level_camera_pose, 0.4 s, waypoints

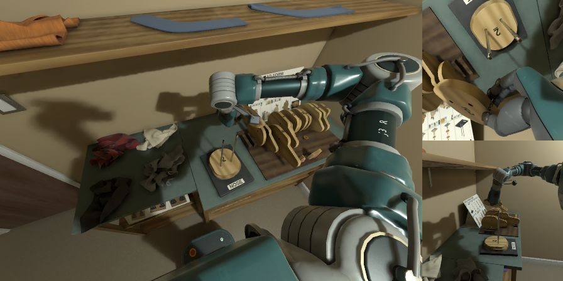R 114 381 416, 60 39 70, -40 90 -16, 11, tips 16 33 124, 24 59 125, 7 58 125, -10 43 56, -22 42 51. Base. Head -20 53. Camera 717, 0 80 60, 100 0 0
R528595354560539570460590484011t500500500i500500500m500500500r500500500l500500500 B500500500 E500500

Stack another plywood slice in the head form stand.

R508595337566495575505600502000t501519493i498490496m499490495
